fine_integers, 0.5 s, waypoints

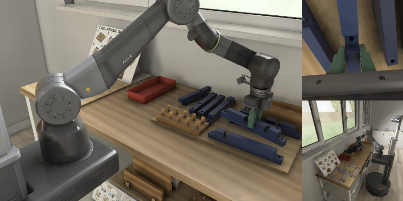R 608 -389 86, 0 0 -100, 97 -24 1, 24. Base. Camera -300 -645 609, 69 57 -44, 64 -77 0
60790,-38944,8567,24681,19344,23,2372,0,0,0

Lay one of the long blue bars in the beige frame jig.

60461,-27547,12567,26162,17367,170,13,-6,3,4
